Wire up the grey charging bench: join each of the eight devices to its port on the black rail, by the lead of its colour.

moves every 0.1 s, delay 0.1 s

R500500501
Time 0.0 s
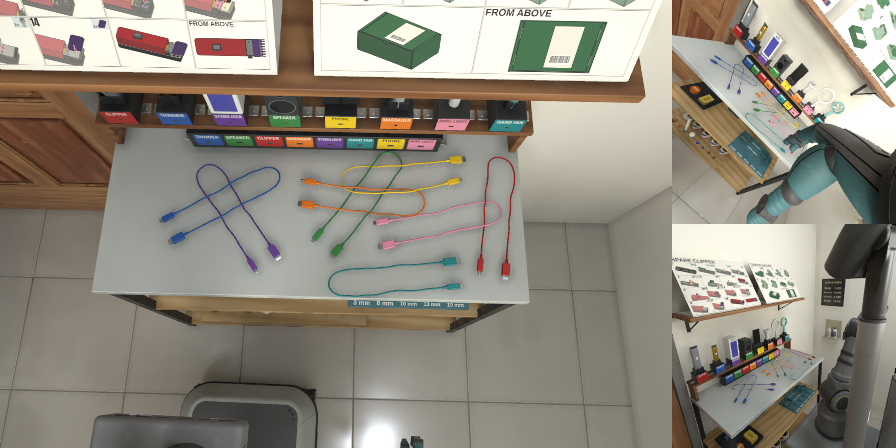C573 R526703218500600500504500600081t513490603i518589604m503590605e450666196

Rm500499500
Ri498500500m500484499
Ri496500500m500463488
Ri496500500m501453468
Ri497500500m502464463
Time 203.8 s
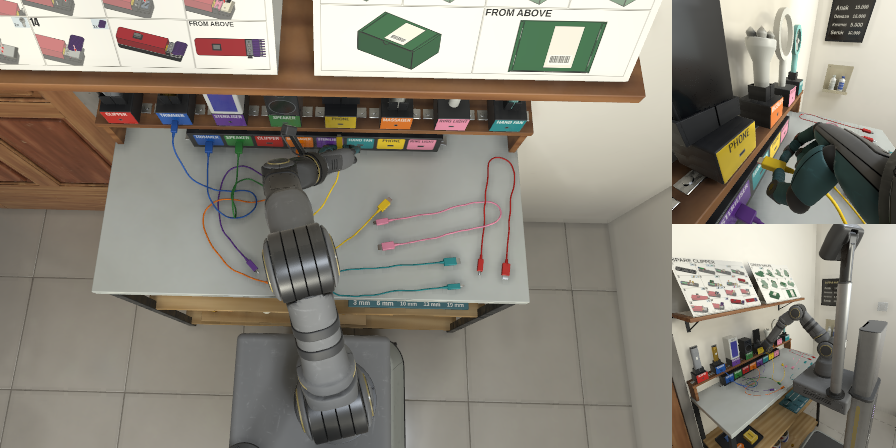C573 R502754371502577564600500497003t515527590i516548592m505537553e489663288

Rt501507497i500493496
hold
hold
hold
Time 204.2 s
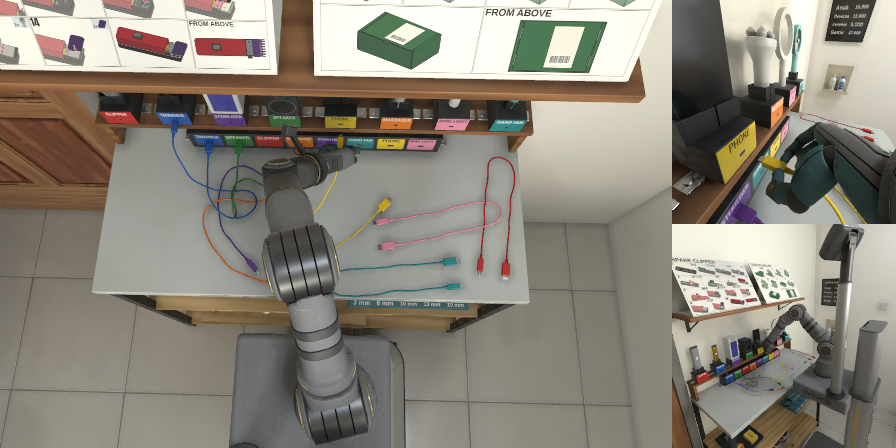C573 R502754371501577564600500497003t515527591i515548592m505537553e489663288

R501499506499499499500
R502499510498499499500
R502499512498499499500
R501500511498499499500
R501500509
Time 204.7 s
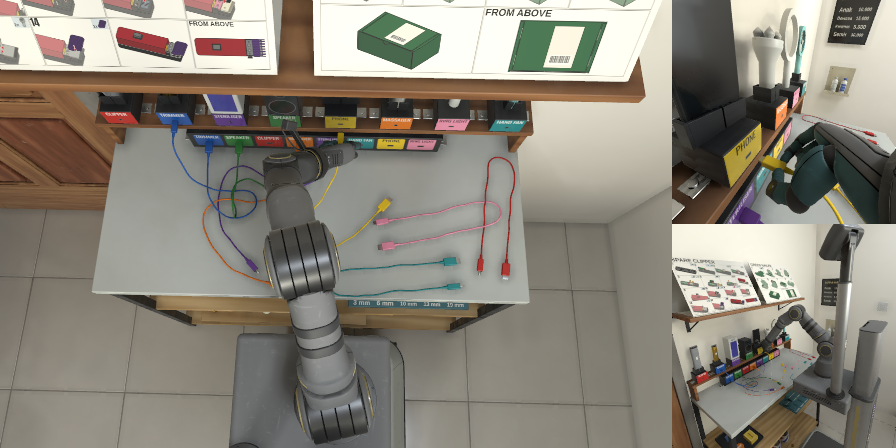C573 R503754374502578563600499499003t515527591i515548592m505537553e490664290

R501499507
hold
hold
hold
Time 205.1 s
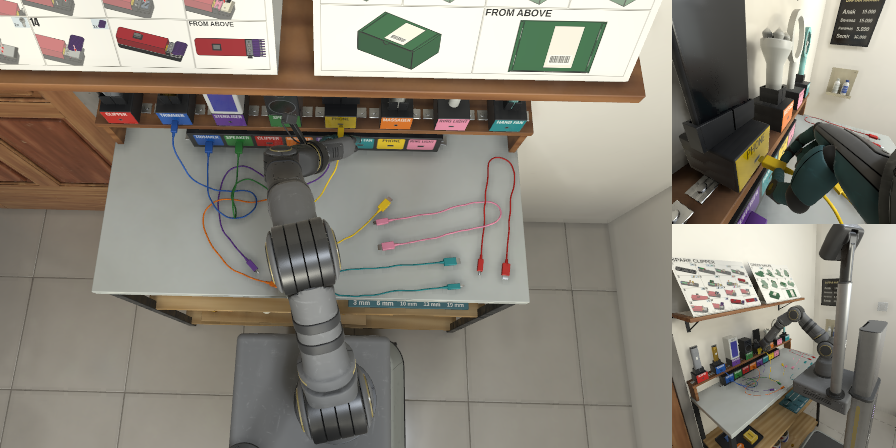C573 R503754376502578562600498499003t515527591i515548592m505537553e490665291

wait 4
R500500500500499499500
R500501500
R500501500499499500500
hold
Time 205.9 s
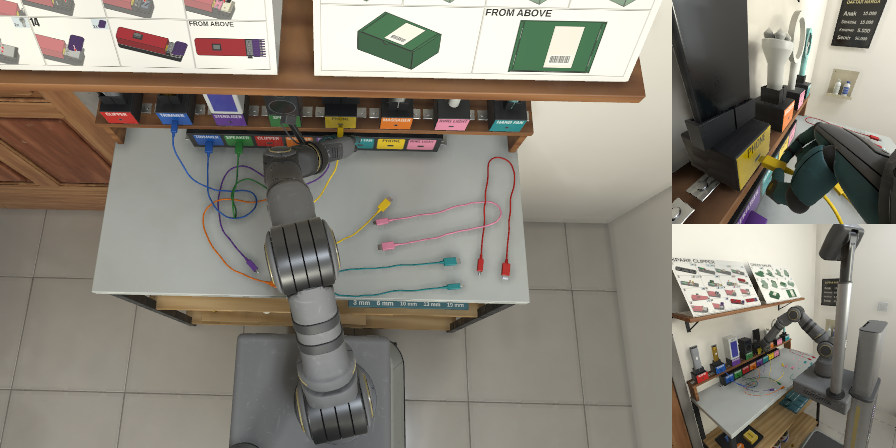C573 R502754376502579562600498500003t515527591i515548592m505537553e490665291

hold
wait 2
R501499500
R501499501500499501500
hold
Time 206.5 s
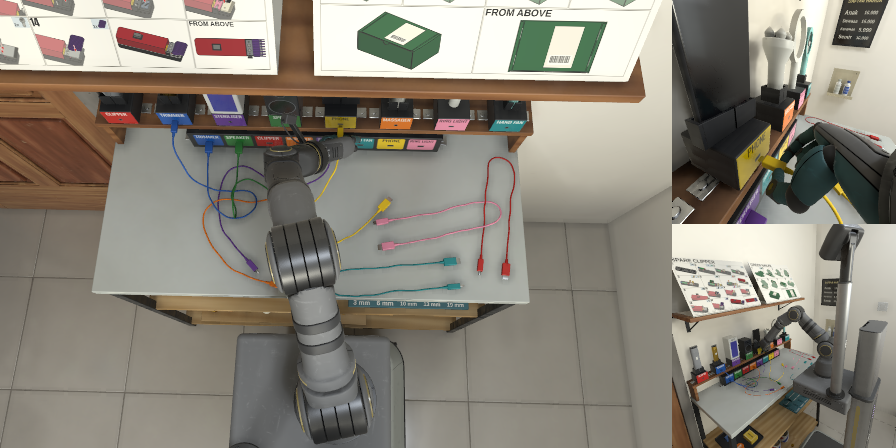C573 R502754376501579562600498500003t515527591i515548592m505537553e490665290

hold
hold
R501499501
R501499503
R501500504
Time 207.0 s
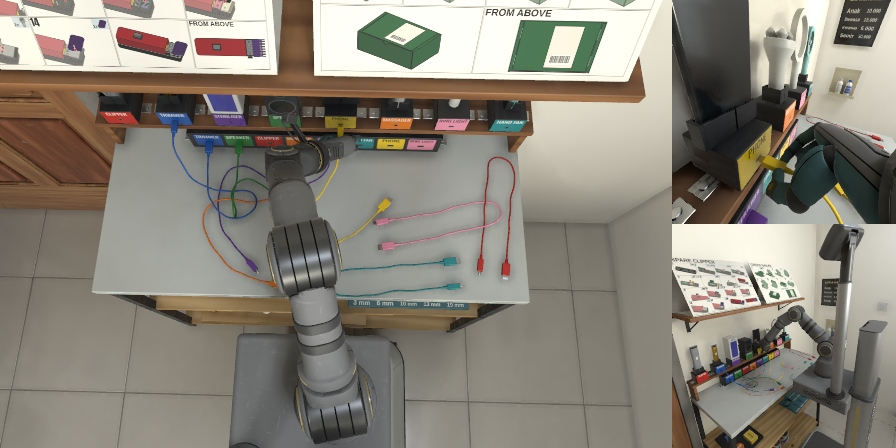C573 R503754377500579561600499501003t515527591i515548592m505537553e490665291

R500500504
R500500504t501508496i502491494
Rt501510495i502490493
R501500503t501512495i502489493
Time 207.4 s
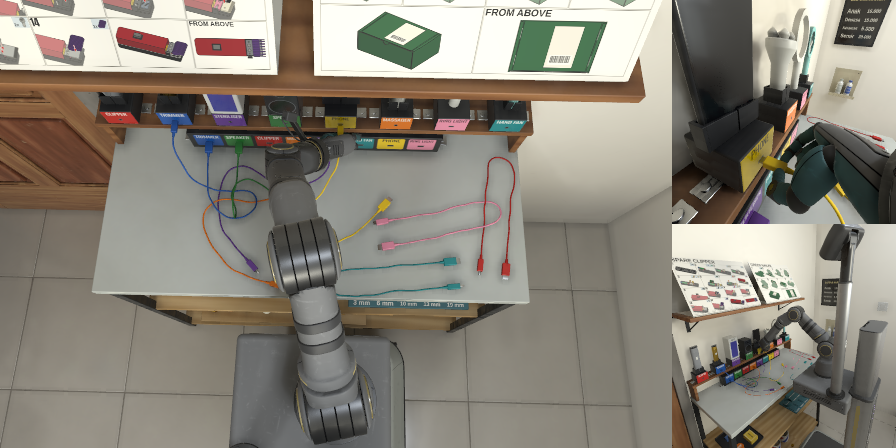C573 R503754378500579561600499501003t515527590i515548592m505537553e490666291

Rt502513493i503488492
Rt502515493i502486491
hold
hold
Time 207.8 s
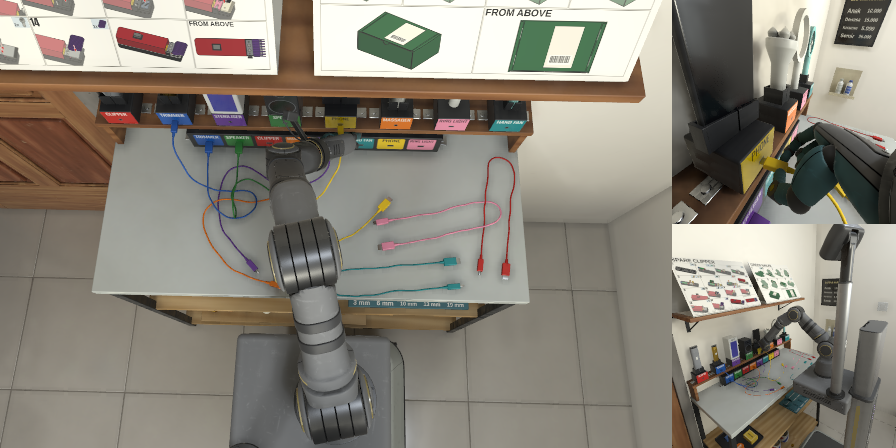C573 R503754378500579561600499501003t514527590i516548592m505537553e490666291

Rt503515492
hold
hold
hold
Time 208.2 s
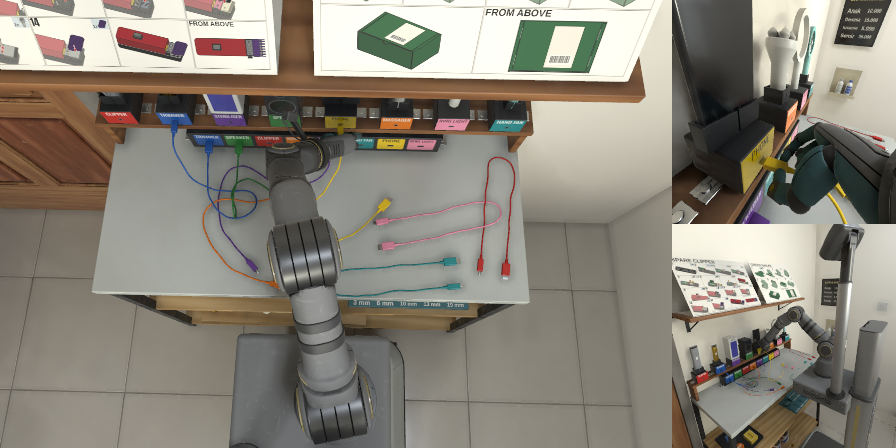C573 R503754378500579561600499501003t514527590i516548592m505537553e490666291

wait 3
R500500500
R501499498
R501499497
R502499496t503511495i501489493
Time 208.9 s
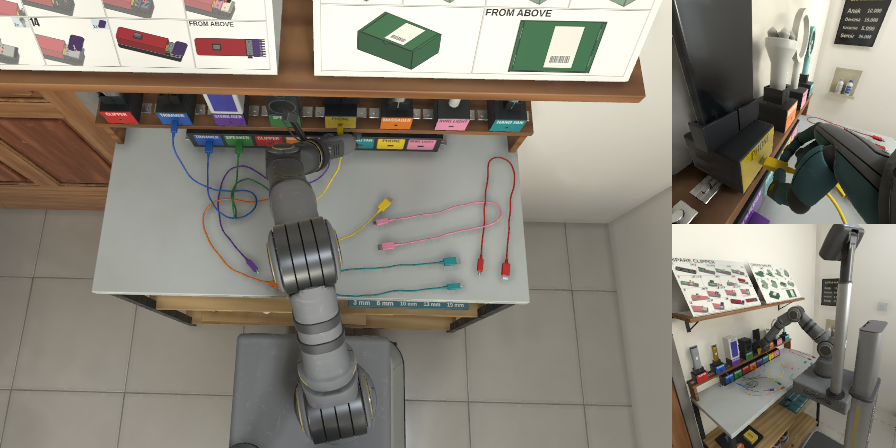C573 R503754377500579562600499501003t514527590i516548592m505537553e490665291

Rt503506498i501492496
Ri499492495
hold
hold
